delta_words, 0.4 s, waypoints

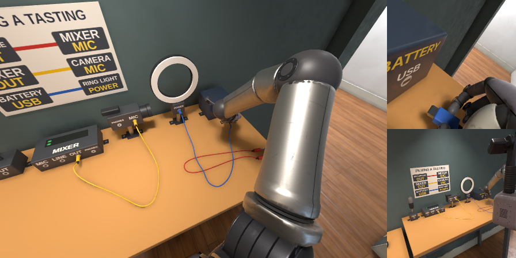R 153 509 544, -15 94 30, 87 -2 49, 6, tips 15 25 91, 16 50 92, 6 38 52, -9 36 46. Base. Head -40 46. Camera 550, 0 72 70, 100 0 0

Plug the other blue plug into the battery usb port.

R left 5 down 12 away 43 tipaway 2 cw 3 tipleft 3 close 6t502520489i503481486m500500500r500500500 B500500500
